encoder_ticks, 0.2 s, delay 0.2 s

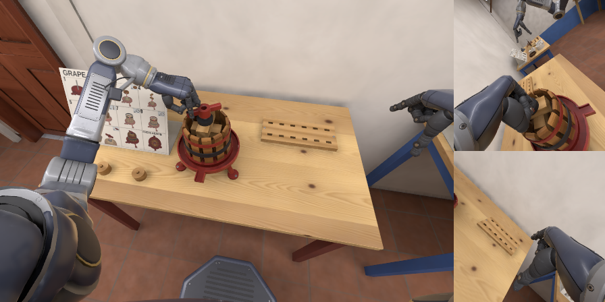R joints 73 63 -47 110 67 -90 4, 471 -336 352, 17 4 -98, 96 21 17, 72, tips 16 -12 123, 16 105 124, 6 44 74, -10 40 66, -21 39 59. L joints 46 57 -45 78 95 -98 -61, 501 190 275, 3 -29 -96, -10 95 -29, 0, tips 21 -44 80, 17 -48 125, 6 -43 75, -10 -40 66, -22 -38 60. Torso joints 642. Base. Head 10 55. Camera 104 12 692, 56 10 -82, 17 -98 0
2878,2767,1513,3302,2813,1028,2097,72,16,-12,123,16,105,124,6,44,74,-10,40,66,-21,39,59,2573,2700,1535,2931,3134,936,1350,0,21,-44,80,17,-48,125,6,-43,75,-10,-40,66,-22,-38,60,642,0,0,2048,2162,2674

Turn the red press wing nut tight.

2877,2769,1514,3301,2814,1027,2098,72,16,-13,123,16,107,124,6,44,74,-10,40,66,-21,39,59,2509,2777,1540,2758,3147,947,1269,0,22,-45,81,17,-46,124,6,-43,74,-10,-40,66,-22,-38,60,641,0,0,2048,2162,2674
